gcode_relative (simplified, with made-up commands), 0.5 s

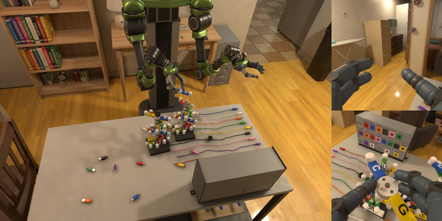R 592 -34 1067, 82 28 -50, 43 -87 22, 27, tips 0 -23 145, 12 20 146, -12 23 147. L 570 435 1099, 81 58 -2, 57 -81 -14, 44, tips 0 31 146, 12 -30 147, -12 -30 147. Base. Camera 1475 -298 1837, -68 15 -72, 19 98 2

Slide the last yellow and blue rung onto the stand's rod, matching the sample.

T1 G91 G1 X0.7 Y1.9 Z0.0 A0.4 B0.0 C0.3 S12.6
T1 M100 (middle) 0.0 -1.2 -0.6
